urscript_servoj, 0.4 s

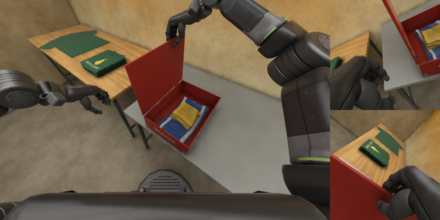R joints 103 21 -81 59 105 -59 -16, 639 -35 379, 13 17 -98, 59 78 21, 13, tips 16 35 124, 21 62 125, 4 62 125, -12 63 122, -28 67 109. L joints 93 88 -86 134 86 -52 27, 364 257 243, 1 -20 -98, -91 41 -9, 32, tips 15 -23 124, 21 -70 126, 4 -70 125, -13 -70 122, -28 -72 110. Torso joints 317. Base. Head 0 52. Camera 79 2 601, 60 0 -80, 0 -100 0
servoj([1.7900, 0.3747, -1.4142, 1.0280, 1.8261, -1.0217, -0.2779]) # right
rq_move(222) # right
set_thumb([0.016, 0.035, 0.124]) # right
set_index([0.021, 0.062, 0.125]) # right
set_middle([0.004, 0.062, 0.125]) # right
set_ring([-0.012, 0.063, 0.122]) # right
set_little([-0.028, 0.067, 0.109]) # right
servoj([1.6236, 1.5431, -1.4991, 2.3309, 1.4990, -0.9026, 0.4644]) # left
rq_move(170) # left
set_thumb([0.015, -0.023, 0.124]) # left
set_index([0.021, -0.070, 0.126]) # left
set_middle([0.004, -0.070, 0.125]) # left
set_ring([-0.013, -0.070, 0.122]) # left
set_little([-0.028, -0.072, 0.110]) # left
set_torso([0.317])
set_base([0.000, 0.000, 0.0000])
set_head([0.0011, 0.8995])

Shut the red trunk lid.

servoj([1.7864, 0.5112, -1.4178, 1.2002, 1.8358, -0.9819, -0.2373]) # right
rq_move(212) # right
set_thumb([0.015, 0.032, 0.125]) # right
set_index([0.021, 0.063, 0.125]) # right
set_ring([-0.012, 0.062, 0.122]) # right
set_little([-0.028, 0.065, 0.109]) # right
servoj([1.6236, 1.5437, -1.4991, 2.3299, 1.5002, -0.9030, 0.4631]) # left
set_little([-0.028, -0.072, 0.109]) # left
set_head([0.0008, 0.8979])
